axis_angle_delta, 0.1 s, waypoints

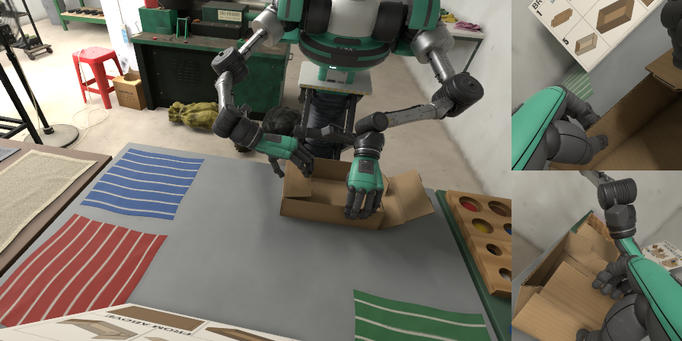R 571 -111 876, 0 42 -91, -4 91 42, 56, tips 15 12 124, 21 83 126, 4 82 125, -12 82 122, -28 84 109. L 657 38 845, 27 3 -96, -96 10 -27, 0, tips 16 -42 124, 21 -54 125, 8 -53 126, -12 -53 121, -27 -52 110. Base. Camera 1157 -123 1357, -75 -12 -65, -19 98 5

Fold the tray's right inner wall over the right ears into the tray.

right position: 0.1 0.0 -0.4; rotation: -0.61 0.35 -0.71 0.9; gripper: 5.5; thumb: 0.0 0.0 0.0; index: 0.0 -0.1 -0.1; middle: 0.0 0.2 0.1; ring: 0.0 0.0 0.0; little: 0.0 0.0 0.0
left position: 0.2 0.1 -0.3; rotation: 0.04 1.00 0.09 4.9; gripper: 0.0; thumb: -0.1 -3.0 -1.5; index: -0.1 1.9 -0.9; middle: -0.3 1.1 -0.6; ring: 0.0 0.3 -0.1; little: 0.3 0.5 -0.2
base: 0.1 0.0 0.0
